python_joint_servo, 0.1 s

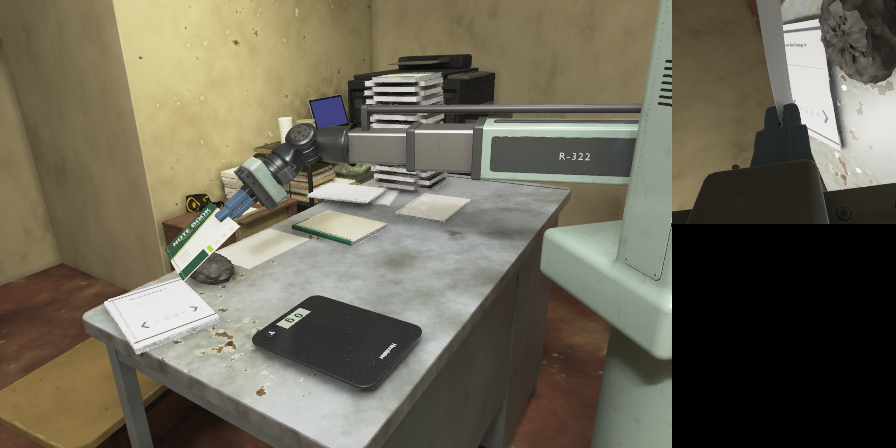R joints -60 90 96 96 51 -58 23, 337 769 882, -29 79 -53, 19 -50 -85, 2. Camera -564 689 1181, 93 -14 -35, -17 -98 -5
arm.servo_j([-1.039, 1.569, 0.096, 0.096, 0.887, -1.006, 0.406])
arm.gripper.move(0.002)

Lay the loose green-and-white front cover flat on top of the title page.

arm.servo_j([-1.114, 1.564, 0.106, 0.106, 0.894, -0.997, 0.402])
arm.gripper.move(0.000)
